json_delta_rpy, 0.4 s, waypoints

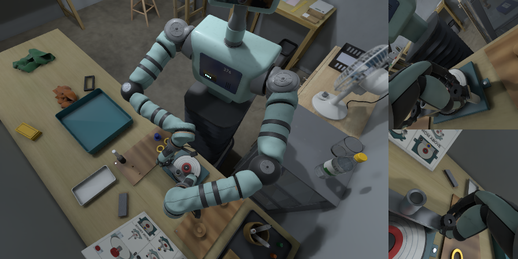R 462 3 94, 0 0 -100, 91 -41 0, 22, tips 14 21 105, 18 56 105, 3 55 105. L 480 146 93, 0 0 -100, 98 21 -1, 22, tips 13 -21 104, 19 -56 105, 3 -56 105. Base. Camera 609 209 850, -41 -24 -88, -58 81 5

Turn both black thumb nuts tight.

{"right": {"position": {"x": -1.1, "y": -1.3, "z": -1.5}, "rotation": {"roll": 0.0, "pitch": 0.1, "yaw": 0.6}, "grip": 0.30, "thumb": {"thumb_x": -0.1, "thumb_y": -1.1, "thumb_z": 0.0}, "index": {"index_x": 0.0, "index_y": 1.0, "index_z": 0.0}, "middle": {"middle_x": 0.3, "middle_y": 1.2, "middle_z": 0.4}}, "left": {"position": {"x": -0.6, "y": -0.5, "z": 0.1}, "rotation": {"roll": 0.4, "pitch": -0.3, "yaw": 0.7}, "grip": 0.30, "thumb": {"thumb_x": -0.1, "thumb_y": 1.0, "thumb_z": 0.0}, "index": {"index_x": 0.0, "index_y": -1.0, "index_z": 0.0}, "middle": {"middle_x": 0.0, "middle_y": -1.0, "middle_z": 0.0}}}
